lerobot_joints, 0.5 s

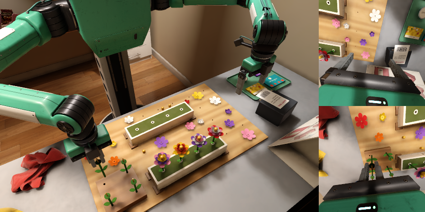R joints 89 49 -93 96 -91 87 -134, 616 -286 162, -1 0 -100, -1 100 0, 17. L joints 93 51 -93 92 92 -90 42, 634 316 206, 0 0 -100, 0 100 0, 110. Torso joints 644. Base. Camera 1005 -261 709, -64 32 -70, 49 87 -5
{"right_j1.pos": 88.7, "right_j2.pos": 49.4, "right_j3.pos": -92.7, "right_j4.pos": 96.2, "right_j5.pos": -91.1, "right_j6.pos": 86.6, "right_j7.pos": -133.7, "right_grip.pos": 16, "left_j1.pos": 93.2, "left_j2.pos": 50.6, "left_j3.pos": -92.7, "left_j4.pos": 92.2, "left_j5.pos": 91.9, "left_j6.pos": -89.7, "left_j7.pos": 41.7, "left_grip.pos": 100, "t1.pos": 644.1, "forward.pos": 0.0, "left.pos": 0.0, "turn_left.pos": 0.0}

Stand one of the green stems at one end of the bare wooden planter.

{"right_j1.pos": 92.5, "right_j2.pos": 45.0, "right_j3.pos": -91.8, "right_j4.pos": 109.2, "right_j5.pos": -88.2, "right_j6.pos": 89.6, "right_j7.pos": -116.3, "right_grip.pos": 13, "left_j1.pos": 93.9, "left_j2.pos": 50.5, "left_j3.pos": -93.1, "left_j4.pos": 92.1, "left_j5.pos": 92.4, "left_j6.pos": -89.8, "left_j7.pos": 41.6, "left_grip.pos": 100, "t1.pos": 639.8, "forward.pos": -0.2, "left.pos": 0.1, "turn_left.pos": 0.0}
